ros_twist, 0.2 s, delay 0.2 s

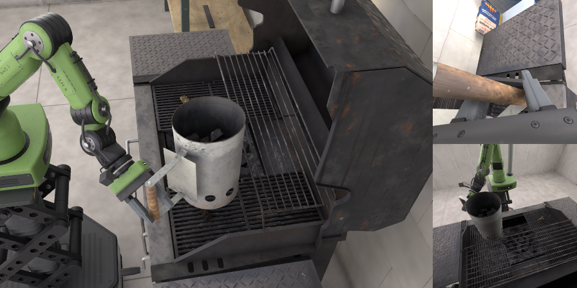R 438 -343 998, 55 -67 -50, -80 -25 -55, 52. Camera 429 -985 1888, 15 68 -72, 98 -18 3

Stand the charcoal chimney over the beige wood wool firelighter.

twist: {linear: {x: 0.060, y: 0.190, z: 0.006}, angular: {x: -0.04, y: -0.02, z: 0.37}}
gripper: {position: 0.046}
